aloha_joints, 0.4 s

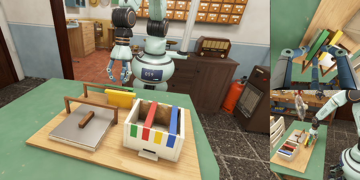R joints 19 24 117 9 26 -21, 438 -146 128, 15 -1 -99, 98 -10 15, 36, tips 0 -26 147, 22 13 146, -22 13 146. Torso joints 311. Base. Camera 1016 -17 391, -88 -9 -47, -13 99 7
[0.338, 0.412, 2.049, 0.150, 0.459, -0.360, 0.25, 0.000, -0.026, 0.147, 0.022, 0.013, 0.146, -0.022, 0.013, 0.146, 0.311, 0.000, 0.000, 0.000]

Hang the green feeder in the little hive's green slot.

[0.330, 0.443, 2.020, 0.118, 0.461, -0.322, 0.25, 0.000, -0.026, 0.147, 0.022, 0.013, 0.147, -0.022, 0.013, 0.146, 0.311, 0.000, 0.000, 0.000]
